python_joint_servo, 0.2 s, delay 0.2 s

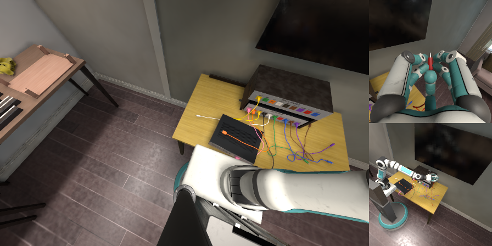R joints 71 10 101 116 24 9, 383 -651 1374, 65 -74 -16, -64 -42 -65, 20, tips 0 -22 147, 22 -7 146, 10 6 145, 12 -17 93, -9 -5 143. Torso joints 714. Base. Camera -3 207 1638, 39 16 -91, 37 -93 0
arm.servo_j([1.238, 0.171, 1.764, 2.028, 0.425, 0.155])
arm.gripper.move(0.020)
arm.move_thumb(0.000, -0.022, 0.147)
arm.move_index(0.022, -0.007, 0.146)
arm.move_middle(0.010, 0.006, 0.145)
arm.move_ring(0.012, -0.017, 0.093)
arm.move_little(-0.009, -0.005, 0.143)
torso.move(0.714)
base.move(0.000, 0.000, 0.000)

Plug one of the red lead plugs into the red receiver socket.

arm.servo_j([1.247, 0.181, 1.821, 2.006, 0.478, 0.142])
arm.gripper.move(0.006)
arm.move_index(0.022, -0.007, 0.147)
arm.move_middle(-0.003, -0.004, 0.135)
arm.move_ring(0.012, -0.017, 0.094)
arm.move_little(0.004, 0.002, 0.134)
